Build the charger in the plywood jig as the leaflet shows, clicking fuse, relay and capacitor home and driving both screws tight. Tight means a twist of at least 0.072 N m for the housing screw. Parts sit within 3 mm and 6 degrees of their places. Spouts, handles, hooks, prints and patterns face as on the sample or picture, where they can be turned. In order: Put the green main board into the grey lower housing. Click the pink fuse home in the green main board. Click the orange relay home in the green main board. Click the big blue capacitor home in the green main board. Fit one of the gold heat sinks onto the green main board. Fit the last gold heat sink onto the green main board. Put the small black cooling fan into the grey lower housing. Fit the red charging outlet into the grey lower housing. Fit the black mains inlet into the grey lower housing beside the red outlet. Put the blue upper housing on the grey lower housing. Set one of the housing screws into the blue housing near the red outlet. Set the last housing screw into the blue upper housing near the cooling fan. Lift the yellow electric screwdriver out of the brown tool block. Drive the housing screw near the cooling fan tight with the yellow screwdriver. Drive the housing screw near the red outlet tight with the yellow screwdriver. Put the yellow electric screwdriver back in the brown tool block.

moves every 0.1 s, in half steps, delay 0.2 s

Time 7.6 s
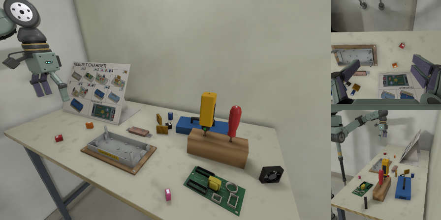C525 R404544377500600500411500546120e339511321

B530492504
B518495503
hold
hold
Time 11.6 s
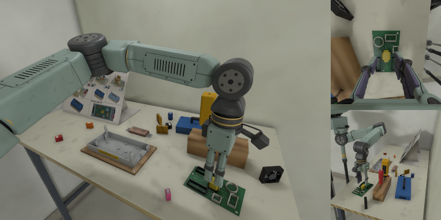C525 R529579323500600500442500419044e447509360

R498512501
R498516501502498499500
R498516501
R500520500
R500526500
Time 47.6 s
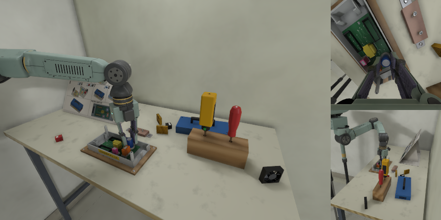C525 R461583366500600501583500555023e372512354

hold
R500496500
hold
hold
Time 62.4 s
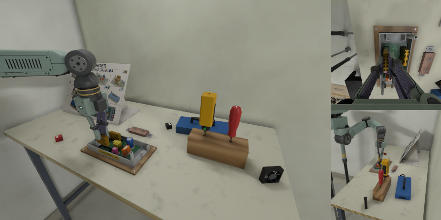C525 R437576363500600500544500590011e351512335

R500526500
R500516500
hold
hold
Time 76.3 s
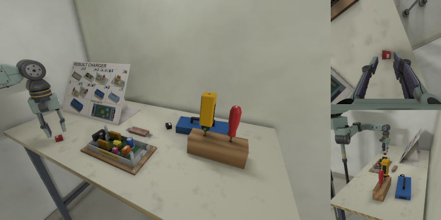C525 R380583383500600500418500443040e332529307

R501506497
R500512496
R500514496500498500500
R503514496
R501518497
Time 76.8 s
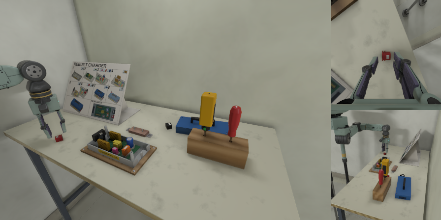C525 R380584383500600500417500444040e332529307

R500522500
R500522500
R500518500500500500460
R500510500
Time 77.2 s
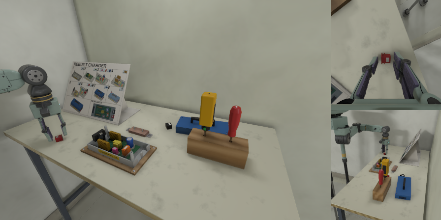C525 R380587382500600500418500443040e331531307

R500504500
hold
hold
hold
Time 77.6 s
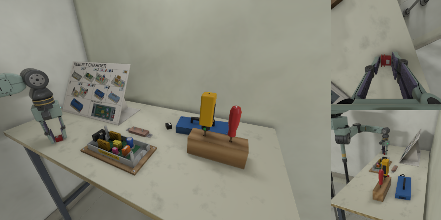C525 R380590382500600500418500443027e331532307

hold
hold
R502484499
R508466498
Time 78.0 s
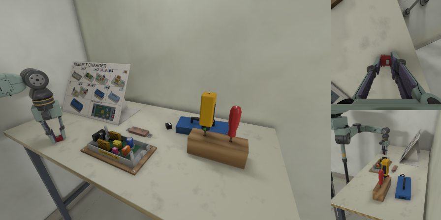C525 R380590382500600500418500443024e331532307

R529450495
R555446490500502500500
R580448487
R594456485500504500500
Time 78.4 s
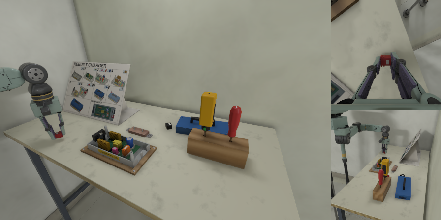C525 R383584382500600500418500443024e332529308

R604466482498508501500
R604474482499512498500
R606480481499516498500
R609484482499518498500
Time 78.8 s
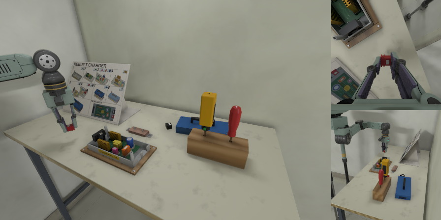C525 R402574379499600500416499446024e337522317

R607488483499520498500
R609490482499524498500
R609494478500528500500
R606498477502530499500
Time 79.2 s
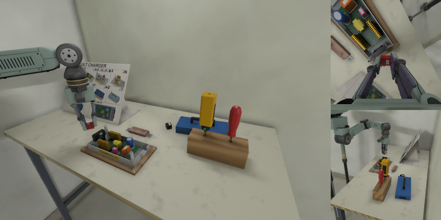C525 R425571375500600500410500457024e346518332

R605502469501536497500
R601504461499544498500
R591512449499554498500
R583518437499562498500
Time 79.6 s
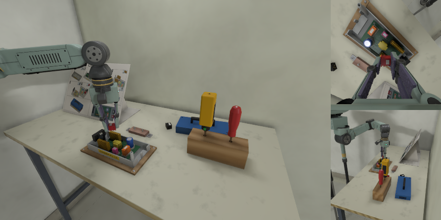C525 R451570368500600500401500483024e365516350

R567526431499566498500
R555532433500564500500
R534534451500546500500
R519530474499526498500
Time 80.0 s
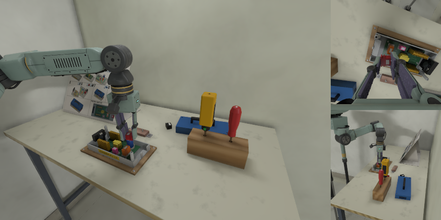C525 R466573357500600500403500522024e375518357

R507518488499512498500
hold
hold
hold
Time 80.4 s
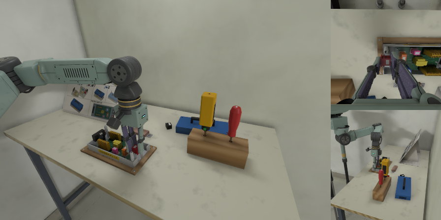C525 R471580350500600500411500545024e381522361

hold
R498506501498500501500
R497512499
R497516499498500501500
R499518498
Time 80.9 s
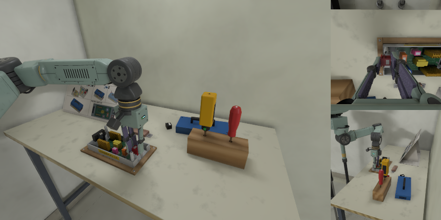C525 R471580350500600499411500545024e381522361

R500522500
R500522500
R500520500
R500516500
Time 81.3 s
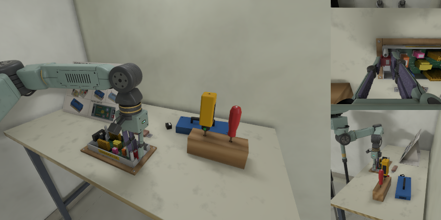C525 R471585350500600499411500545024e381524361

R500510500
hold
hold
hold
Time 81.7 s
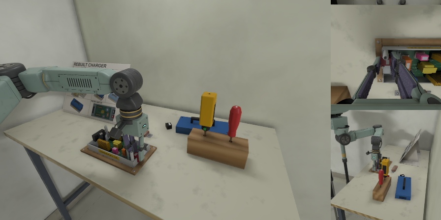C525 R470587349500600499411500545024e381526362

hold
R500500500500500500510
R500500500500500500509
hold
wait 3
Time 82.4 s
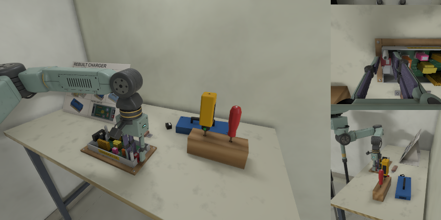C525 R470587349500600499411500545033e381526361

R500484500
R500466500
R503450507500498500500
R510446517500496500507
R526456545500492500500
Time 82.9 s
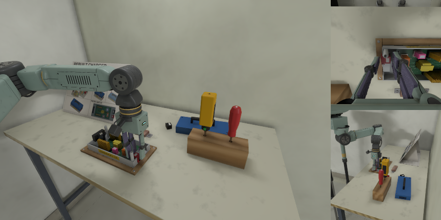C525 R471584350500600499411500545033e381524361

R538474573501486502500
R547490591501482502500
R551500595500480500500
R553504599502474499500
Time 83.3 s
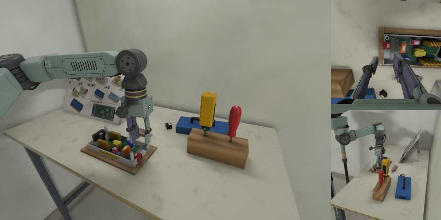C525 R475575359500600499408500539040e386520362

R554508601502466499500
R552508602502458499500
R552510602504452498500
R549516596504450500500
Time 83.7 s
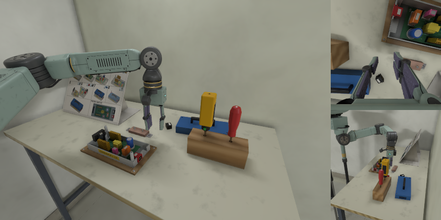C525 R486575379499600498402500521040e398520366

R543522583504452500500
R530528559504466498500
R516530534502480499500
R507520514
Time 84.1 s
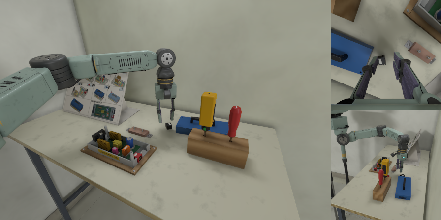C525 R497578399499600499401499487040e412521368

R503508505502498499500
hold
hold
hold
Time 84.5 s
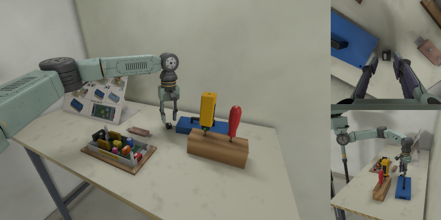C525 R499582403500600499402500478040e416523369

R499508498500498500500
R499514498
R499516498500498500500
R500514500502498499500
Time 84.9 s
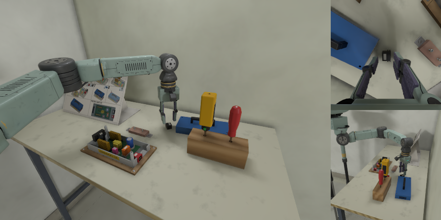C525 R499583403500600500403500477040e415524369

R500518500
R499522498
R500524500
R500520500500500500460
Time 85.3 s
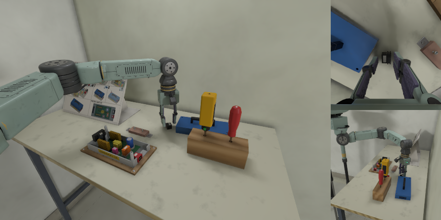C525 R499587403500600500403501476040e415525369

R500512500
R500506500
hold
hold
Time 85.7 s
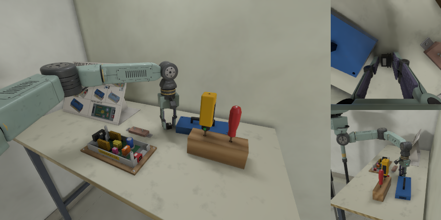C525 R499590403500600500403501476032e414527369

hold
hold
hold
R500484500
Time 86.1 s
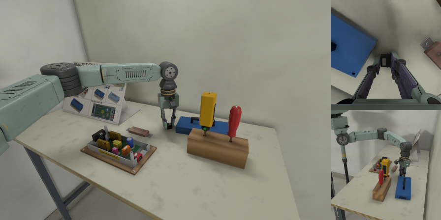C525 R499590403500600500403500476024e414527369

R498468496500496500500
R491456486500480500500
R485454474500462500500
R480460461498444501500
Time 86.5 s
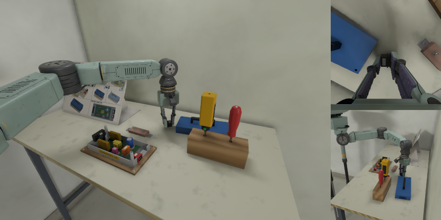C525 R498586403500600501404501473024e414526369

R474470450498432501500
R472478445498424501500
R472482445498424501500
R473484447498426501500
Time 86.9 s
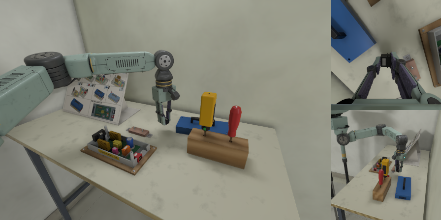C525 R494578394500600501424501435024e408519368

R473486446500424500500
R471488443499422498500
R471490443497424499500
R471492443497424499500
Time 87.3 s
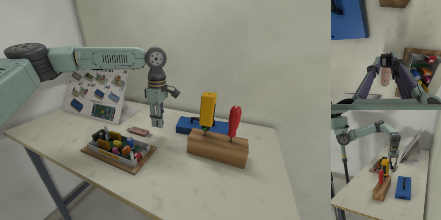C525 R488575382500600501470501405024e400513365

R472494445498424501500e469486486
R472498449498424501500e472502491
R475502456498424501500e473498490
R479504459498424501500e477488489
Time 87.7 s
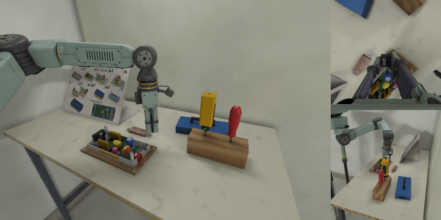C525 R481573369500600500531500405024e391508361

R480506461500424500500e478508495
R481512465500430500500e481512498
R484518470498436501500
R490522478498454501500
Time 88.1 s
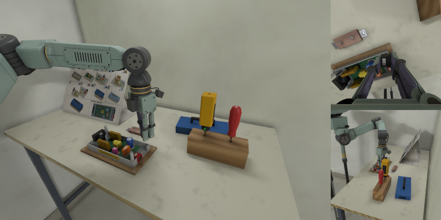C525 R476575360500600501576500435024e386509359

R494522487500472500500
R497514495500488500500
hold
hold
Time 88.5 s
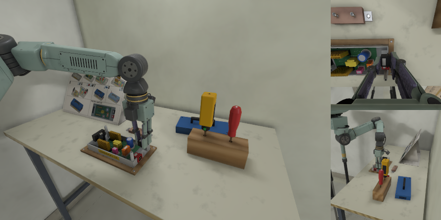C525 R475579357500600500589500454024e385508359

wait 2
R498510501502498499500
R497518499
R497520499
R499520498
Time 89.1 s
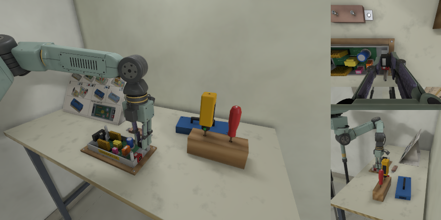C525 R475580357500600500589500455024e385508359

R500520500
R500522500
R500520500
R500518500
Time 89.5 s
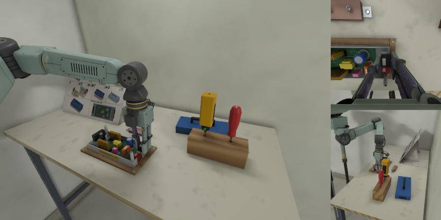C525 R474584357500600501590500455024e385510359

R500510500
hold
hold
hold
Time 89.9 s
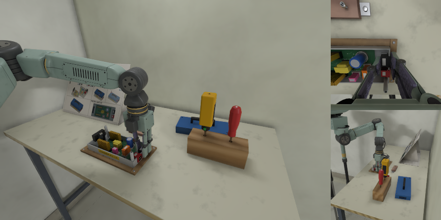C525 R474588357500600501589500455024e385511360

hold
R500500500500500500510
R500500500500500500509
hold
hold
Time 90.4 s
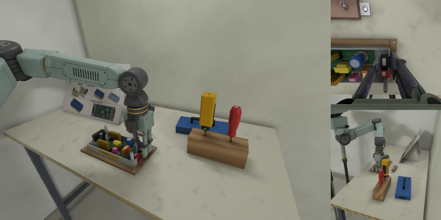C525 R474588357500600501589500455027e385511360

hold
hold
R500484500
R501464502
R507448506500504500500
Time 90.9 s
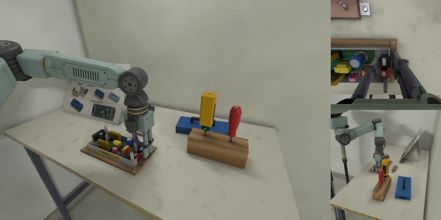C525 R474588357500600501589500455033e385511360

R517442512500512500500
R542448529500530500500
R569460547500546500500
R585474559500556500500
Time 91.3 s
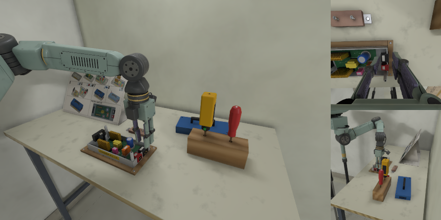C525 R478575360501600501584500446033e388507360

R590482566501562502500
R590486564501562502500
R593486562500562500500
R592486561502560499500
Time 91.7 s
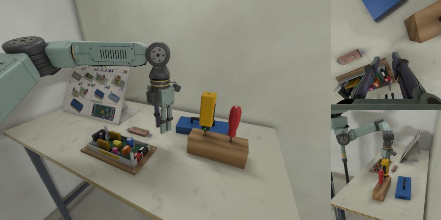C525 R495571371500600500558500419033e402509364

R595486562502562499500
R594490560502562499500
R597496556502562499500
R594502551504562498500
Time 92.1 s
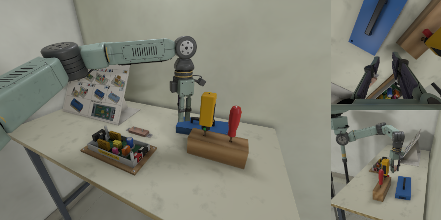C525 R514568384500600499517499402033e423513367

R586508542504556498500
R563516530501540497500
R536524516502524499500
R513518509
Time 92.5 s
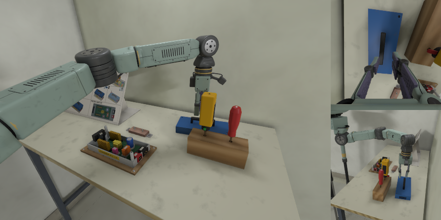C525 R533568394500600499475499403033e448517363

R504506505
R501500502501500497500
hold
hold
